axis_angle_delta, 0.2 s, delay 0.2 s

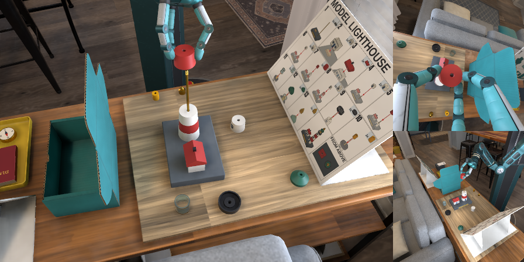R 136 -509 328, 13 -63 -76, -98 -20 0, 33, tips 0 -46 153, 13 7 154, -12 7 154. Base. Camera 343 -1026 792, -18 57 -80, 96 29 -1

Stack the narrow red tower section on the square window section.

position: 0.0 0.8 -1.5; rotation: 0.71 0.25 0.65 0.8; gripper: 1.8; thumb: 0.0 1.0 -0.2; index: -0.5 -0.3 -0.3; middle: 0.4 -0.3 -0.2
base: 0.0 0.0 0.0
